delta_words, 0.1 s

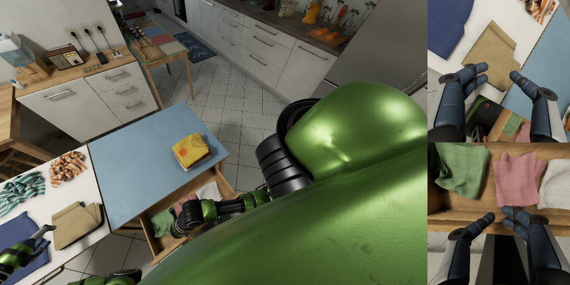R -141 791 31, -7 99 11, 72 -3 69, 12, tips 0 -15 145, 12 14 146, -12 14 146. L -636 653 -16, -28 85 45, 40 -32 86, 37, tips 0 28 145, 12 -26 147, -12 -26 146. Base. Camera 1620, 0 85 53, 100 0 0

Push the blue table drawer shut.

R left 1 up 2 near 25 tipaway 2 ccw 5 open 1t500501500i500500500m500500500 L right 0 close 1t500499500i500501500m500500500 B500500500
